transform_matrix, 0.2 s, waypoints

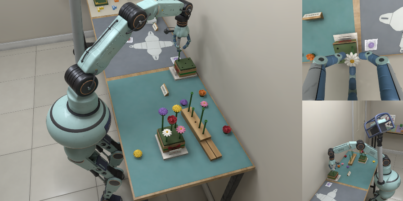R 470 412 1030, -1 -1 -100, 34 94 -1, 37, tips 0 -28 146, 22 13 146, -23 13 146. Base. Camera 316 -913 1944, -1 69 -72, 100 1 -1
matrix: -0.940 0.341 -0.006 0.470 0.341 0.940 -0.008 0.412 0.003 -0.010 -1.000 1.030; gripper: 0.037; thumb: 0.000 -0.028 0.146; index: 0.022 0.013 0.146; middle: -0.023 0.013 0.146
base: 0.000 0.000 0.000

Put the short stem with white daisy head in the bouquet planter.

matrix: -0.940 0.341 -0.006 0.470 0.341 0.940 -0.008 0.412 0.003 -0.010 -1.000 1.012; gripper: 0.023; thumb: 0.000 -0.016 0.142; index: 0.008 0.006 0.140; middle: -0.009 0.005 0.140
